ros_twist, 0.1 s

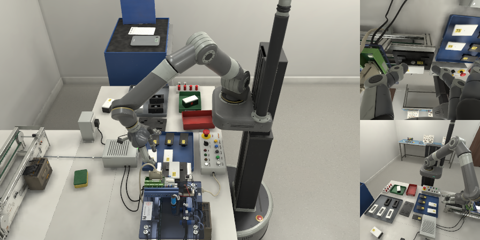R 435 361 258, -38 -3 -93, 8 -100 0, 59, tips 0 -42 176, 30 125 157, 0 40 178, -30 125 157. Base. Camera 236 1308 1256, 6 -77 -64, -100 -7 0

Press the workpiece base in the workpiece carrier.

finished: true
